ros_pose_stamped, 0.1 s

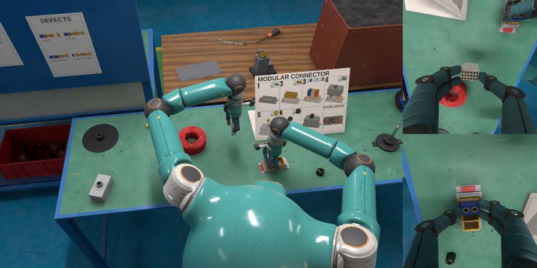R 438 57 52, 3 2 -100, 82 58 4, 27, tips 0 -22 144, 12 23 146, -12 23 146. L 464 240 167, 0 -1 -100, -81 -58 0, 29, tips 0 23 145, 12 -23 146, -12 -23 146. Base. Camera -396 -25 1221, 57 27 -78, 41 -91 -2
right_pose: {position: {x: 0.4380, y: 0.0571, z: 0.0524}, orientation: {x: 0.459, y: 0.888, z: 0.016, w: 0.008}}
right_gripper: {position: 0.0271}
right_thumb: {thumb_x: 0.0000, thumb_y: -0.0217, thumb_z: 0.1441}
right_index: {index_x: 0.0115, index_y: 0.0225, index_z: 0.1457}
right_middle: {middle_x: -0.0115, middle_y: 0.0225, middle_z: 0.1457}
left_pose: {position: {x: 0.4636, y: 0.2398, z: 0.1667}, orientation: {x: 0.890, y: -0.456, z: 0.002, w: 0.002}}
left_gripper: {position: 0.0290}
left_thumb: {thumb_x: 0.0000, thumb_y: 0.0234, thumb_z: 0.1447}
left_index: {index_x: 0.0115, index_y: -0.0228, index_z: 0.1463}
left_middle: {middle_x: -0.0115, middle_y: -0.0226, middle_z: 0.1462}
base: {forward: 0.0000, left: 0.0000, turn_left: 0.000}

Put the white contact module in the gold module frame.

right_pose: {position: {x: 0.4379, y: 0.0570, z: 0.0394}, orientation: {x: 0.459, y: 0.888, z: 0.014, w: 0.007}}
right_gripper: {position: 0.0116}
right_thumb: {thumb_x: 0.0000, thumb_y: 0.0094, thumb_z: 0.1285}
right_index: {index_x: 0.0115, index_y: -0.0030, index_z: 0.1362}
right_middle: {middle_x: -0.0115, middle_y: -0.0025, middle_z: 0.1362}
left_pose: {position: {x: 0.4647, y: 0.2401, z: 0.1660}, orientation: {x: 0.890, y: -0.456, z: 0.001, w: 0.003}}
left_gripper: {position: 0.0145}
left_thumb: {thumb_x: 0.0000, thumb_y: 0.0139, thumb_z: 0.1415}
left_index: {index_x: 0.0115, index_y: -0.0150, index_z: 0.1439}
left_middle: {middle_x: -0.0115, middle_y: -0.0149, middle_z: 0.1439}
